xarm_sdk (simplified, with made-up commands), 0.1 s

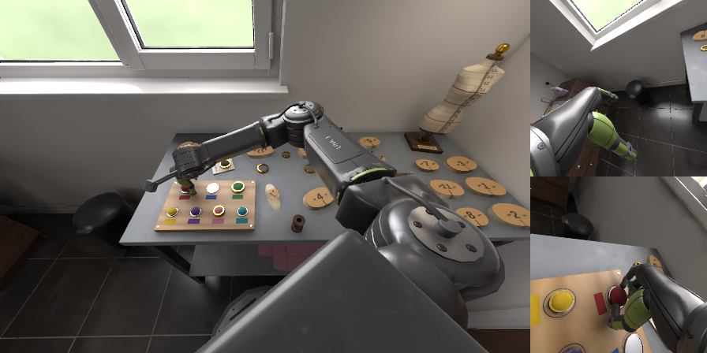R 550 -35 20, 0 0 -100, 98 19 0, 21, tips 17 22 106, 17 71 107, 7 45 63, -10 43 56, -22 42 51. L 424 418 361, 0 0 -100, -100 0 0, 96, tips 15 12 123, 21 -106 124, 4 -106 125, -13 -107 122, -28 -104 102. Base. Head -35 49. Camera 86 -43 522, 53 -38 -76, -57 -82 0
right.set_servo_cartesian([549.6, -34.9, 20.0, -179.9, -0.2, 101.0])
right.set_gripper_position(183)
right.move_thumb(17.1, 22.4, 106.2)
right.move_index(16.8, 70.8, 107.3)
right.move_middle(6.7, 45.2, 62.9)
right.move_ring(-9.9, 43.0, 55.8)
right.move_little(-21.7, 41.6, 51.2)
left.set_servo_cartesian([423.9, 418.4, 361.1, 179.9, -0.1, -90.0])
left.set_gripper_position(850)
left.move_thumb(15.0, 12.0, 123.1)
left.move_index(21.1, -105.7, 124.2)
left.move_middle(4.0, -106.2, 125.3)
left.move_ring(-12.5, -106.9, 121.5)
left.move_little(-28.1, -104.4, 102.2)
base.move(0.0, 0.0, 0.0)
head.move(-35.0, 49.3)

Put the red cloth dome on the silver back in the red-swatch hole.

right.set_servo_cartesian([549.7, -35.0, 20.1, -179.9, -0.2, 101.0])
right.set_gripper_position(46)
right.move_thumb(16.1, 24.4, 105.2)
right.move_index(16.8, 67.8, 106.3)
right.move_middle(6.7, 44.9, 62.7)
right.move_ring(-10.0, 43.3, 55.5)
right.move_little(-21.1, 40.7, 52.0)
left.set_servo_cartesian([424.0, 418.4, 361.1, 179.9, -0.1, -90.0])
base.move(-0.1, -0.1, 0.0)
